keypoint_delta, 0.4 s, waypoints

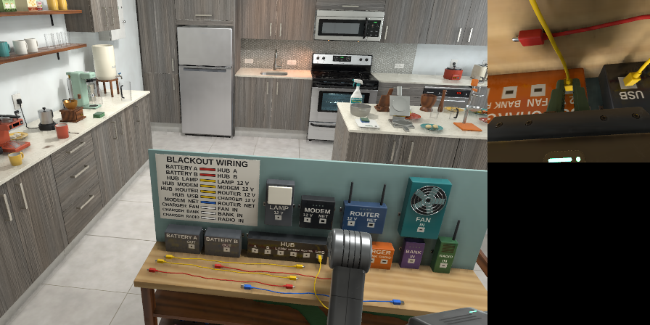R 421 934 1191, 8 76 64, -99 0 12, 12. Base. Camera 983, 1 40 92, 100 -2 0

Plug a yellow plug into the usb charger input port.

R501501503512500499487499502 B500500500
